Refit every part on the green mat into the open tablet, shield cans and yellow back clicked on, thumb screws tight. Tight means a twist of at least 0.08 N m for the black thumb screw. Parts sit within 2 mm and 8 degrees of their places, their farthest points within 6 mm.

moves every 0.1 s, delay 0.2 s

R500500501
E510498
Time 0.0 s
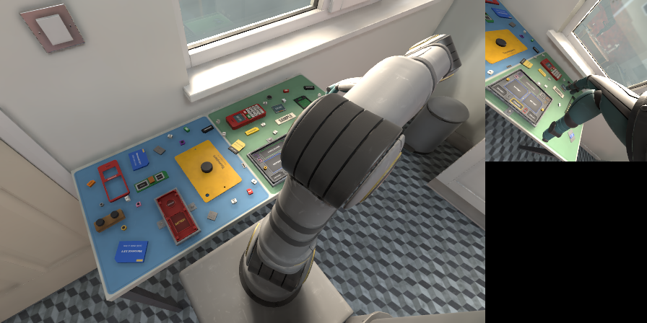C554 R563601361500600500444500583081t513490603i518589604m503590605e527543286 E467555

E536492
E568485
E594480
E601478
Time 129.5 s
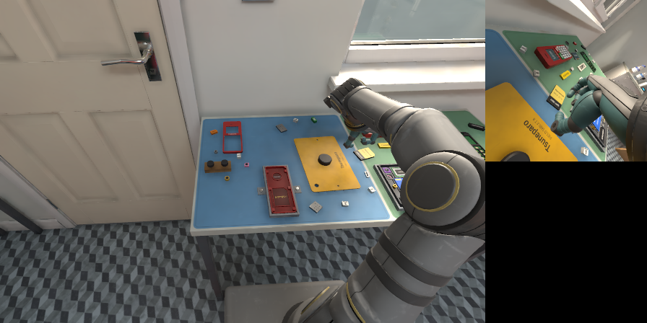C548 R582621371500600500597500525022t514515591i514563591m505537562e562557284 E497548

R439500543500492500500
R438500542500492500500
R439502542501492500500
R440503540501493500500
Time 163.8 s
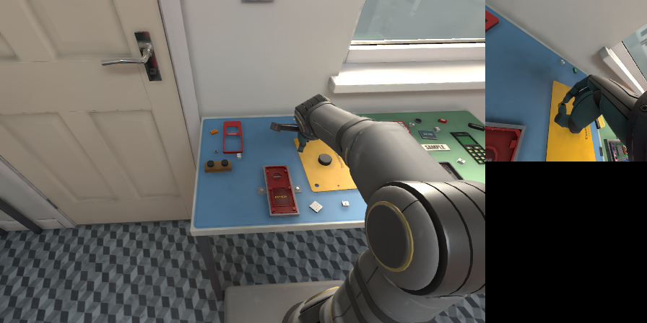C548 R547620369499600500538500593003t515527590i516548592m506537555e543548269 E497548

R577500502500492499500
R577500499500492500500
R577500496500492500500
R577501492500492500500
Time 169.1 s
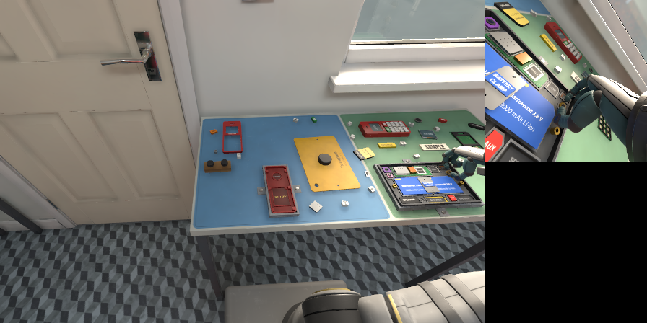C548 R646630353501600500494500600006t515525591i515553592m506536561e598585269 E497548

R500495500
R498492501499501500500
R495487505499507500500e496492498
R490484509500514500500
R483484516500524500500
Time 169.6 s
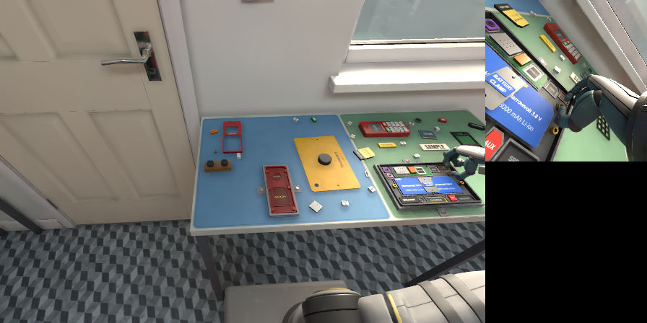C548 R646628353500600500494500600007t515526591i515553592m506537562e598585269 E497548

R477488521500533500500
R472493526500540500500
R470496527500543500500
R469498528500545500500
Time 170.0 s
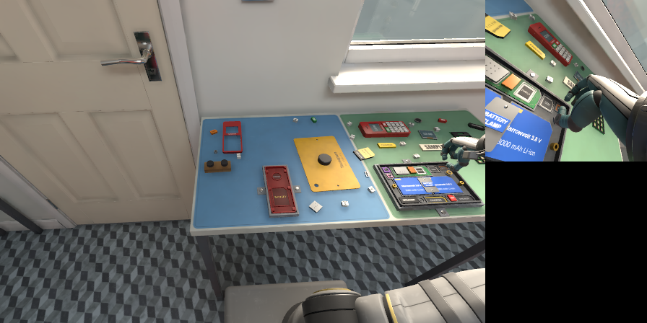C548 R641624358500600499518501598007t515526591i515553592m506537562e593577268 E497548

R470498528501546500500
R470498529501547499500e462486540
R470497529501547499500
R470498529501546499500
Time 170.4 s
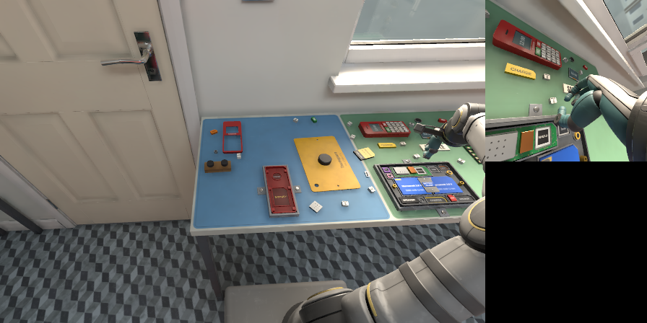C548 R631623367499600498563502577007t515526591i515553592m506537562e579564278 E497548

R471499528501544499500
R474502524501538499500
R479504520500531499500
R485506513500521499500
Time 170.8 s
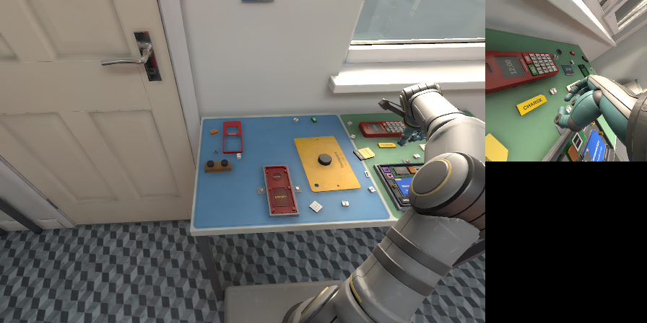C548 R621623376499600499594501535007t515526591i515553592m506537562e570565292 E497548

R491508508500513499500
R496506504500506500500
hold
hold
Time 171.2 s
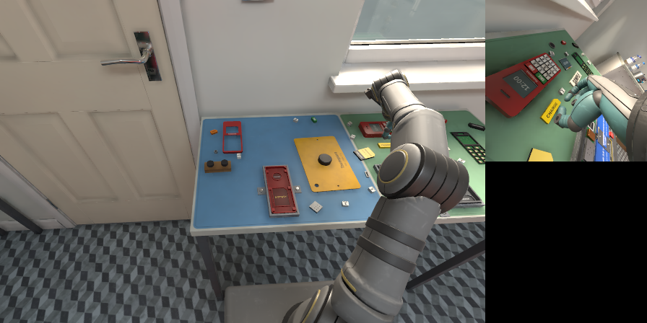C548 R615625381500600500600500506007t515526591i515553592m506537562e567571302 E497548

hold
R500500500
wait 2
R500500500t500497500i500503500
R500502500t499492501i499508500
R499504501t498487500i498513500
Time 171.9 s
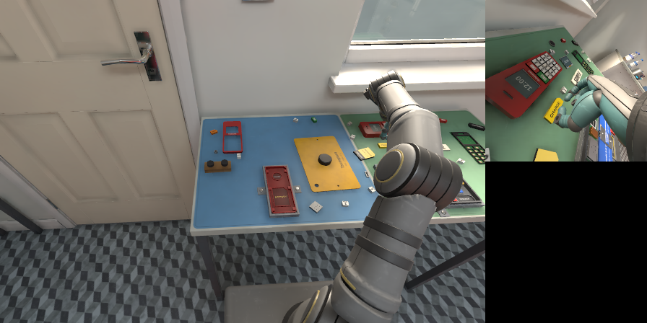C548 R615626382500600500600500504007t515526591i515553592m506537562e567572303 E497548

R499505501t498485502i498516502
R499506501t499487504i499513504
R500506501
R500506501
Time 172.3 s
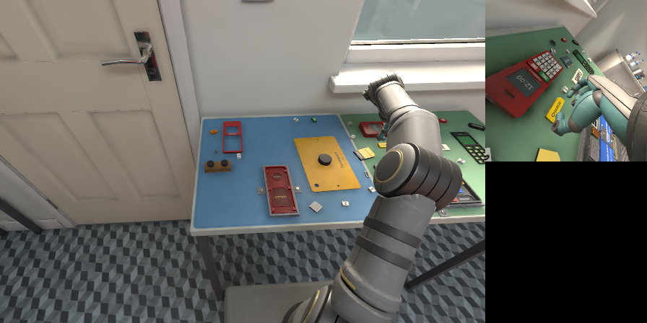C548 R615627382500600500600500504025t513514592i513566593m506537562e567572303 E497548

R500505501t500498500
R500505501
R500506500
R500506500
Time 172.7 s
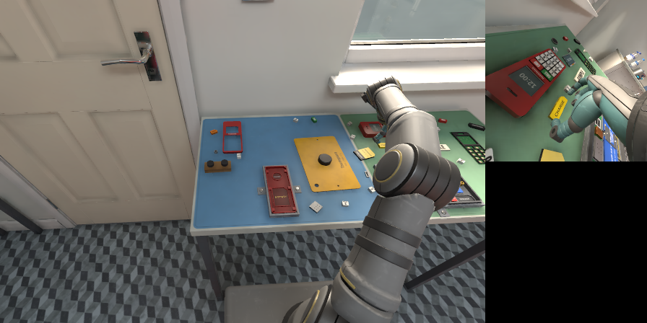C548 R615629382500600500600500504037t513505595i513573596m506537562e567573303 E497548

R500506500
R500505500
hold
hold
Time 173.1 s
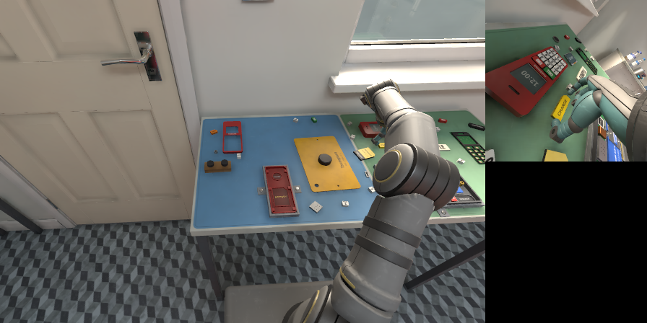C548 R615631382500600500600500504037t513505595i513573596m506537562e567573304 E497548

hold
hold
R500501500t500505496i500495495
hold
R501502500i500496496
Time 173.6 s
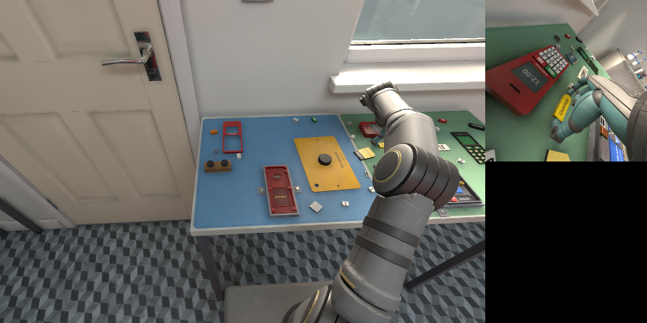C548 R615632382500600500600500504037t513505595i513573596m506537562e567573304 E497548

R501502500t500504498i500496499
Rt500499500i500499500
Rt500502501i500497500m500500499
Rt500503500i501495499m500500497
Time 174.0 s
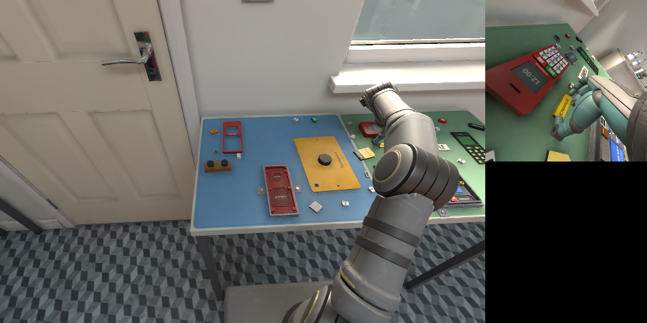C548 R615632382500600500600500504030t513510591i513569591m506537562e567573304 E497548

hold
Rm500500497
Rm500500497
hold
hold
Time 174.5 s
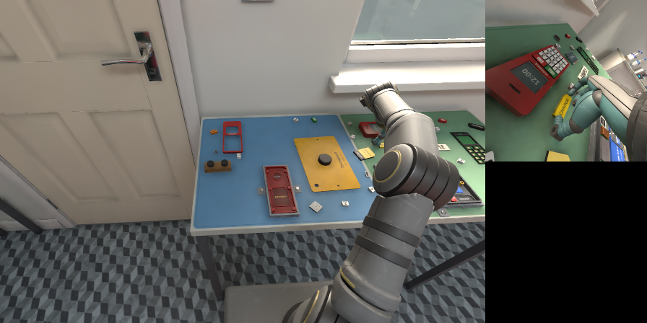C548 R615632382500600500600500504030t513510591i513568591m506537558e567573304 E497548

R499498500m500500498
R500494499
R501486493
R503479485
R506477470t500505499i500495499m500501499
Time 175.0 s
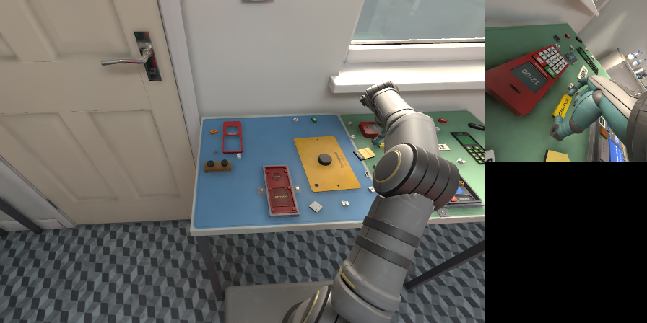C548 R615631382500600500600500504030t513510591i513568591m506537555e567573304 E497548

R508480456e497467461
R510486444500500500500e493464454
R511491439m500500498e488466452
R512495436500499500500e483470454
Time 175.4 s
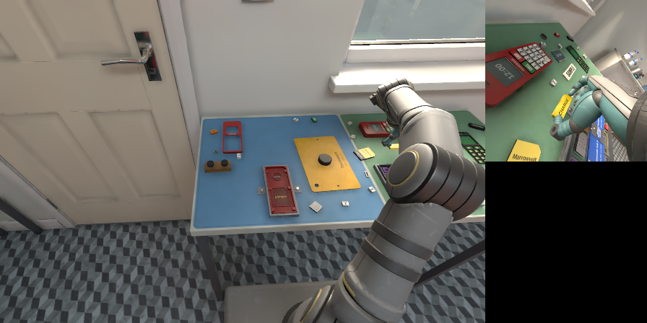C548 R617624371500600500600500504030t513510591i513568591m506538554e566566296 E497548

R512498435
R512501436
R511503439
R510506448
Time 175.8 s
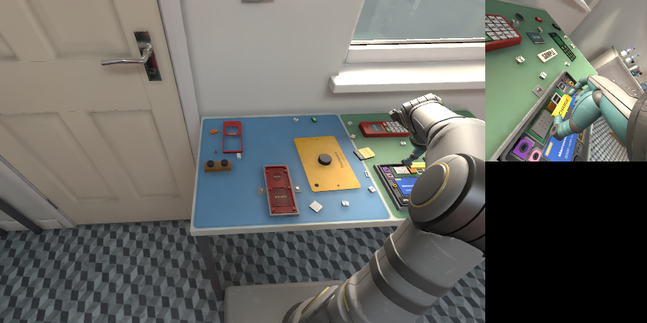C548 R621622350500600501600500505030t513510591i513568591m506538553e562555280 E497548

R508508458
R505510473
R503510486
R501507495
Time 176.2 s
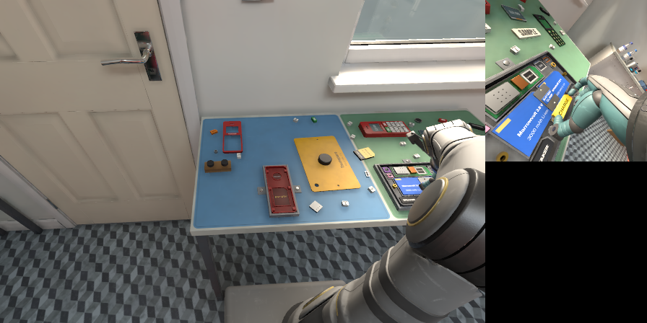C548 R625624333500600501600500506030t513510591i513568591m506538553e554550271 E497548

hold
R500501500
hold
hold
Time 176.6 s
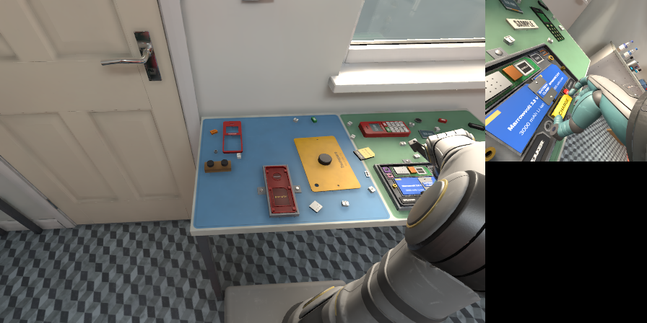C548 R625627331500600500600500505030t513510591i513568591m506538553e553550270 E497548

R501502500500498500500
R501504500500497500500
R501505500
R500506501
R500505501
R500505501
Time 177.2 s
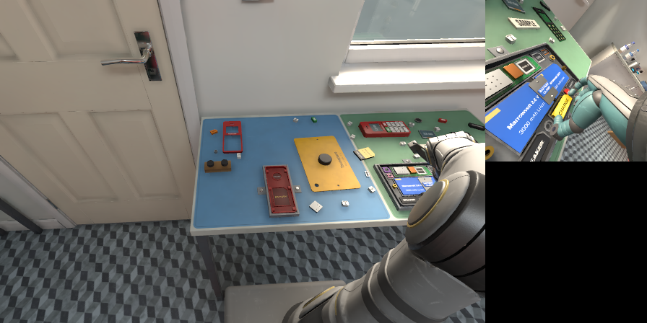C548 R625628331500600500600500508030t513510591i513568591m506538553e553550270 E497548

R501503500
R502502500
R503502500
hold
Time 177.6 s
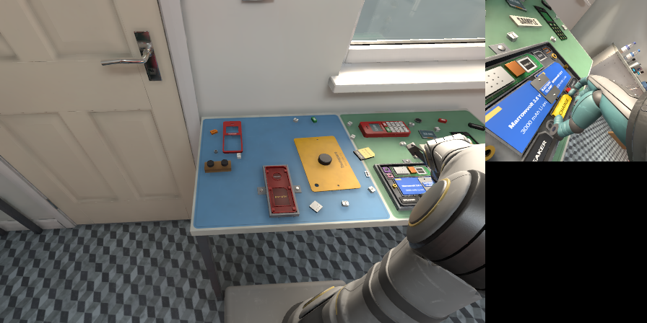C548 R625629331500600500600500508030t513510591i513568591m506538553e554550270 E497548

R501501501
R500501502
hold
R500500503
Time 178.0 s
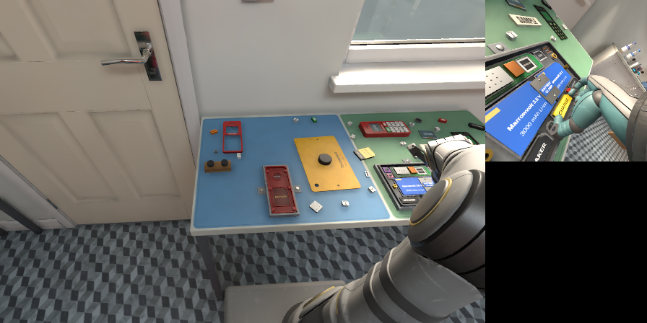C548 R626630331500600500600500508030t513510591i513568591m506538553e555550271 E497548

R499500503
hold
R499501501
R500501500
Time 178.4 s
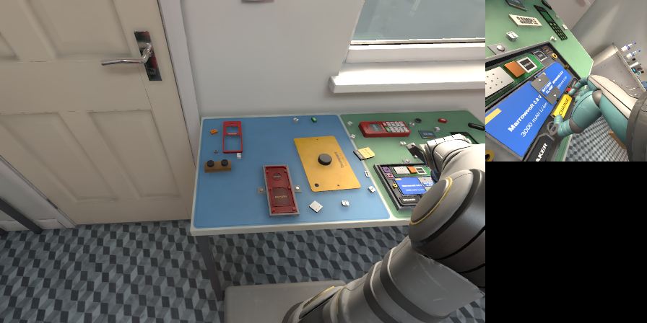C548 R626630331500600500600500508030t513510591i513568591m506538553e555550271 E497548

hold
hold
R500500500t499502500i500497500
R500499500t499500500i500500501
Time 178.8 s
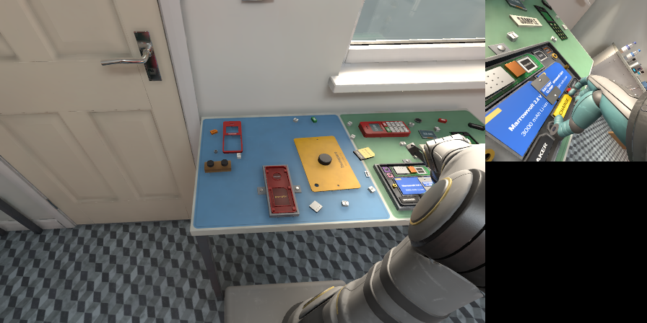C548 R626630331500600500600500508030t513511591i513568591m506538553e555550271 E497548

R500498500t500499500i500501500
R500497500t500498500i500502501
R500495501t500496501i500503502m500500502
R500493501t500497501i500502501m500499505
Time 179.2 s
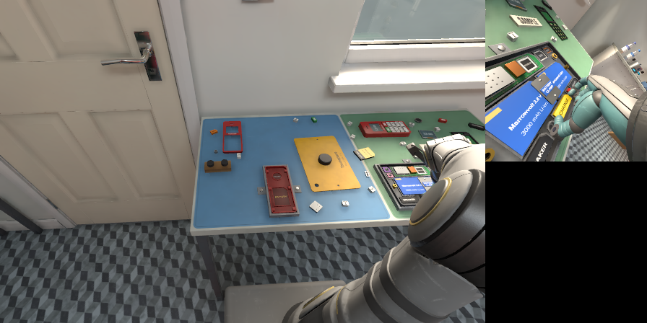C548 R626630331500600500600500508030t513510591i513569592m506538553e555550271 E497548

R500489501t500499501m500498506
R500485500m500499506
R500485500m500500505
R500488501
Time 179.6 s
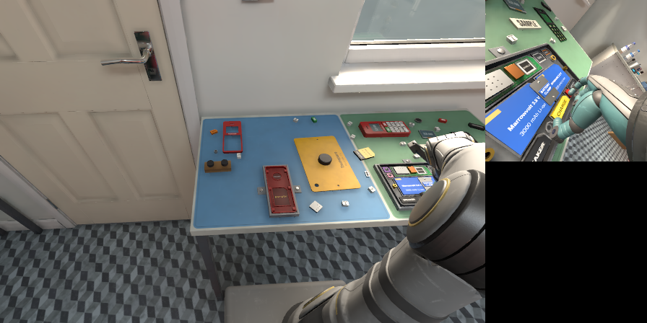C548 R626627331500600500600500508034t513507592i513571593m506536557e554550270 E497548

R500493501
hold
hold
hold
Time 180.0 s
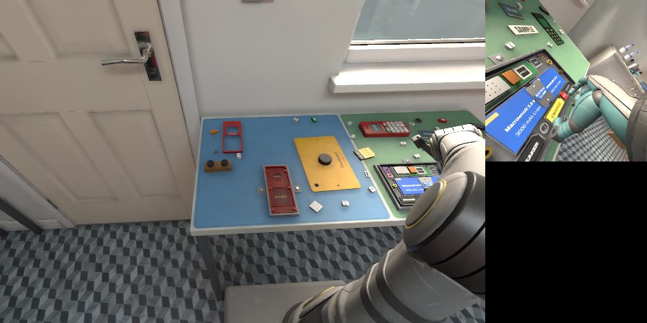C548 R626623331500600500600500508034t513507593i513571593m506536562e553550270 E497548

R496496502500499500500t500503498i500497498
R491492505500498500500t501509498i501491498
R478491512500496500500t501512498i501488499
R466493518500493500500t501510499i501488500
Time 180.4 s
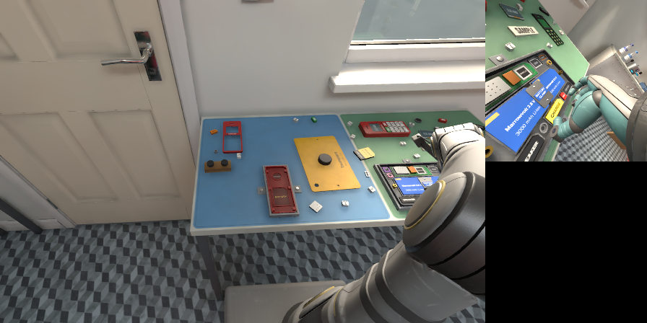C548 R625622331500600500600500508031t513509592i513569592m506536562e552549269 E497548

R450496526500490500500t501505500i500498500
R439498531499488500500t501508497i502492496m500500499
R432500535499487500500t500498500i500497500m500500501
R429500536500487500500t500499500
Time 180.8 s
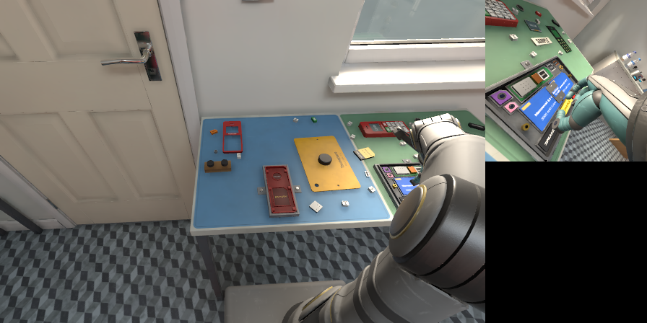C548 R613620338500600500599500517015t514520591i514559591m506536562e548549268 E497548

R428500534500488501500t500500501
R427500533500488501500
R427500531500488501500t500507498i501492497m500500499
R426500530500488500500t502514494i503485492m500500497
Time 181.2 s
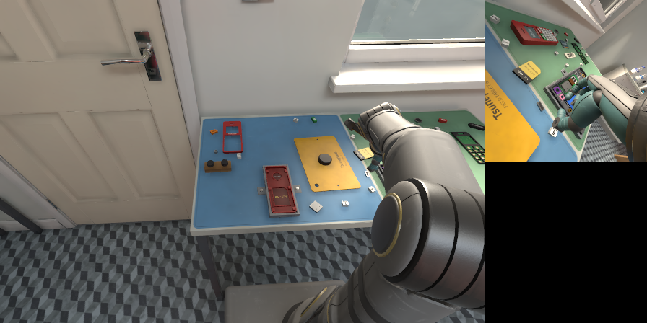C548 R589620349501600500595500531012t514522590i514555592m506536563e543548267 E497548

R425500528500488500500t501500501i500502501m499500500
R425500526500488501500t500496502
R424500523500487501500e506504518
R424500521500487501500
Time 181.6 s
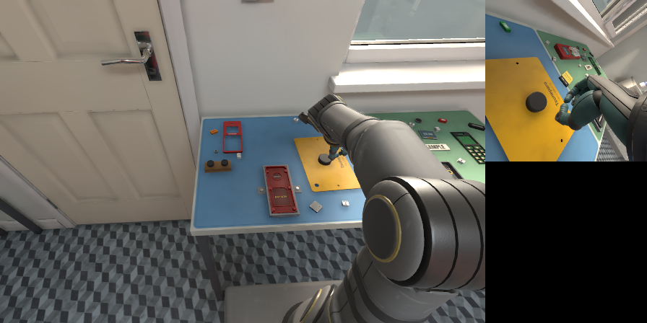C548 R564620359501600500590499544002t515529589i516549589m505536561e542548270 E497548

R423500519500487501500
R422500518500488501500
R422500516500488500500
R422500515500487500500
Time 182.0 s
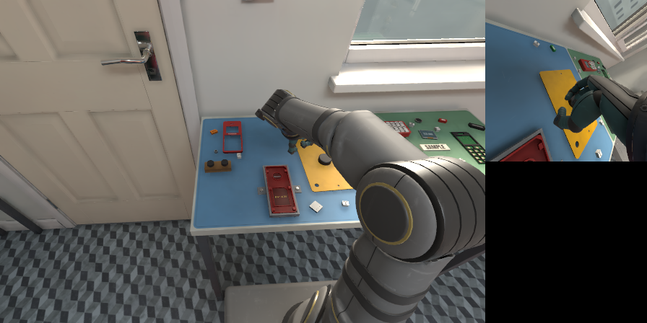C548 R538620366500600500582500557009t514524590i515555592m505536562e544550277 E497548

R422500513500487500500
R422501512500486501500
R423502511501486501500e479522536
R427504510501487501500e476524534
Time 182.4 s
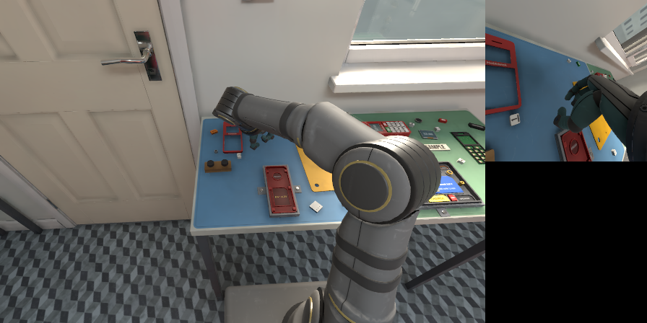C548 R512620370501600499573500568009t514524590i515555592m505536562e542555289 E497548

R438508508501489500500
R451513506500491500500
R469515504500494500500
R484514502500496501500
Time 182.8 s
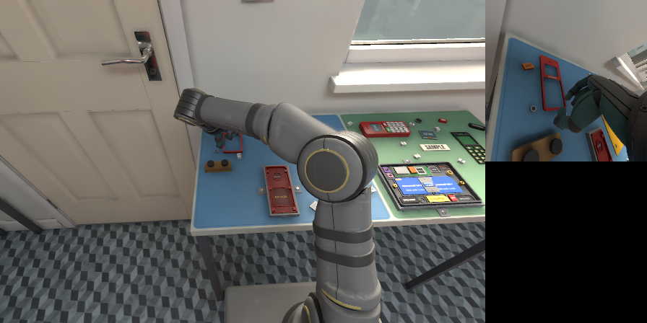C548 R488622373501600500563500578009t514524590i515555592m505536562e535562301 E497548

R494509501
hold
hold
hold
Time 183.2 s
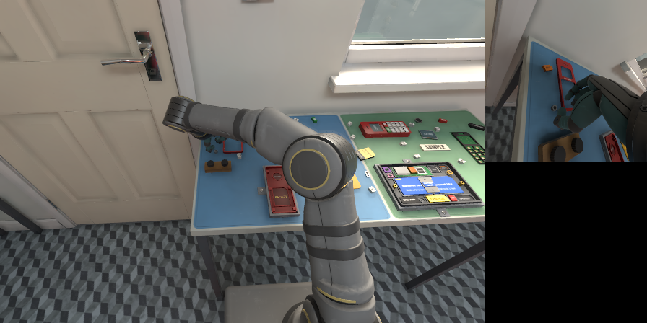C548 R482626374500600500559500581009t514524590i515555592m505536562e530566304 E497548

hold
R501501501
R500503501
R500505502
R500506502
R500506501
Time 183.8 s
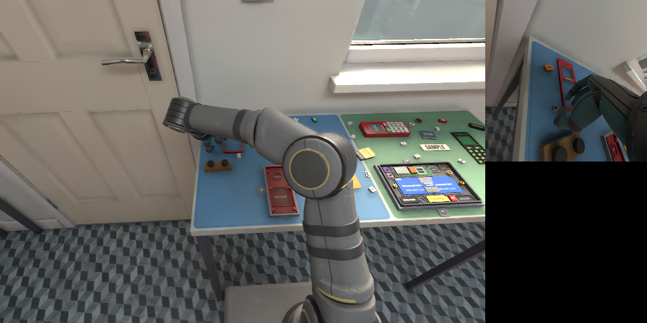C548 R482627374500600500559500581009t514524590i515555592m505536562e530567304 E497548

R500507501
R500507500
R500507501
R500506500
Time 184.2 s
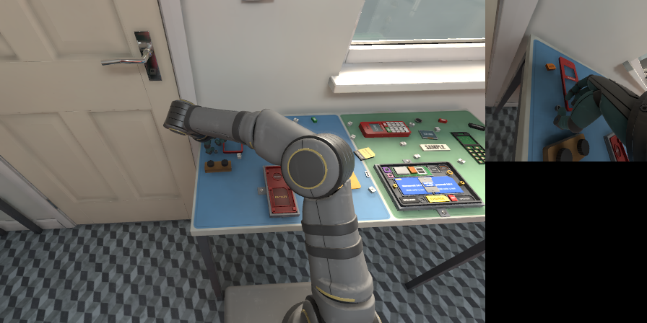C548 R481629375500600500559500581009t514524590i515555592m505536562e530567305 E497548

R500505500
R500504500
hold
hold
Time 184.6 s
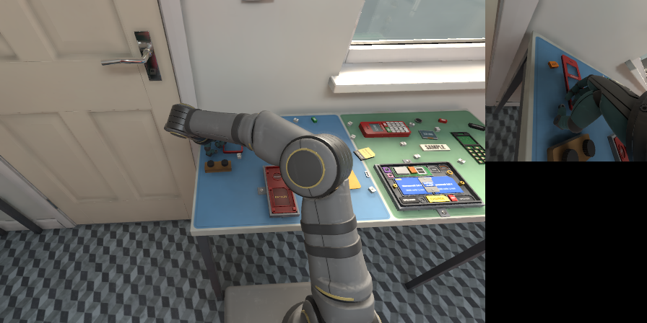C548 R481631375500600500559500581009t514524590i515555592m505536562e530568306 E497548

R501500500
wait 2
Rt500505500i500495500
hold
Ri500494499
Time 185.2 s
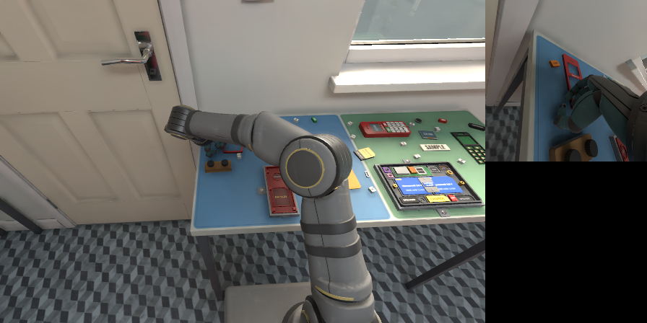C548 R481632375500600500559500581009t514524590i515555592m505536562e529568306 E497548

Ri501494499
Ri501495500
Rt500501500i501495500
Rt500499499i500499499
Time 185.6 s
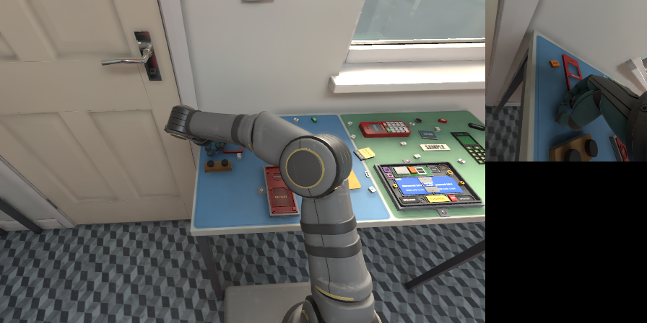C548 R481632375500600500559500581001t515529590i515549592m505536562e529568306 E497548

Rt501502498i500498497m501500498
Ri500498498m501500497
Rt501504499i501496499
Rt500503500i500497500m500500497
